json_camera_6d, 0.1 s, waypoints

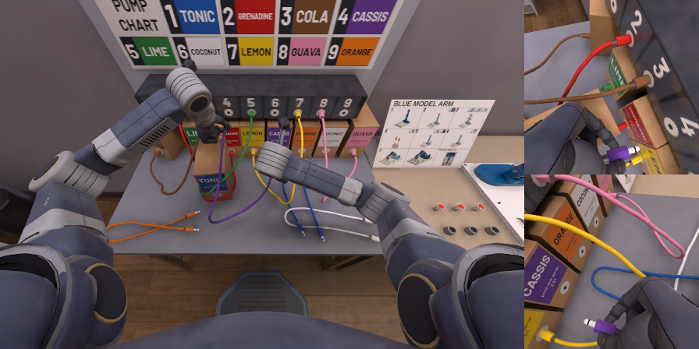R 34 -37 629, -44 -8 89, 87 22 45, 4, tips 16 33 124, 16 59 126, 7 45 63, -10 43 55, -22 42 50. L -125 -152 598, 56 -1 83, 79 -28 -54, 5, tips 15 -32 124, 16 -59 125, 7 -45 63, -10 -43 56, -22 -42 51. Base. Head 0 55. Camera 1448, 0 -57 -82
{"right": {"position": [0.034, -0.037, 0.629], "rotation": [0.232, -0.972, 0.027, 0.867, 0.219, 0.448], "gripper": 0.004, "thumb": [0.016, 0.033, 0.124], "index": [0.016, 0.059, 0.126], "middle": [0.007, 0.045, 0.063], "ring": [-0.010, 0.043, 0.055], "little": [-0.022, 0.042, 0.050]}, "left": {"position": [-0.125, -0.152, 0.598], "rotation": [-0.243, -0.959, 0.147, 0.793, -0.283, -0.540], "gripper": 0.005, "thumb": [0.015, -0.032, 0.124], "index": [0.016, -0.059, 0.125], "middle": [0.007, -0.045, 0.063], "ring": [-0.010, -0.043, 0.056], "little": [-0.022, -0.042, 0.051]}, "base": [0.000, 0.000, 0.000], "head": [0.000, 0.960]}

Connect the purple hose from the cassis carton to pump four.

{"right": {"position": [0.060, -0.053, 0.715], "rotation": [0.315, -0.943, 0.107, 0.867, 0.332, 0.371], "gripper": 0.000, "thumb": [0.020, 0.067, 0.109], "index": [0.022, 0.026, 0.109], "middle": [0.006, 0.045, 0.062], "ring": [-0.010, 0.043, 0.056], "little": [-0.021, 0.040, 0.052]}, "left": {"position": [-0.128, -0.187, 0.630], "rotation": [-0.305, -0.942, 0.141, 0.789, -0.333, -0.517], "gripper": 0.000, "thumb": [0.017, -0.050, 0.118], "index": [0.019, -0.042, 0.119], "middle": [0.007, -0.045, 0.062], "ring": [-0.010, -0.043, 0.056], "little": [-0.022, -0.042, 0.051]}, "base": [0.000, 0.000, 0.000], "head": [0.010, 0.949]}
